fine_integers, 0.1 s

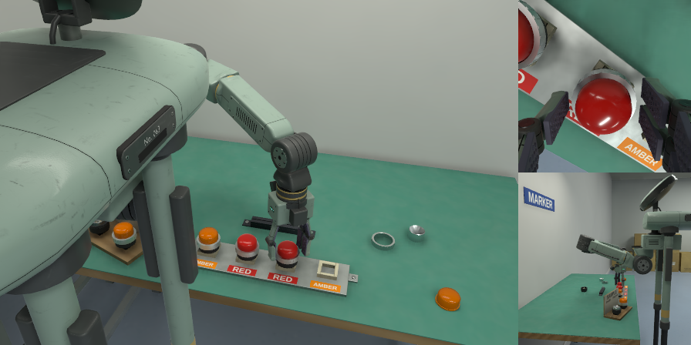R 366 -285 56, 0 0 -100, 59 -81 0, 63. Base. Camera -377 -400 716, 83 20 -52, 24 -97 1
36607,-28478,5561,-29810,-9790,-28,6334,0,0,0

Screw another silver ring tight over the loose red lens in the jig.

36629,-28451,5571,-29811,-9790,-28,4334,-18,6,-1
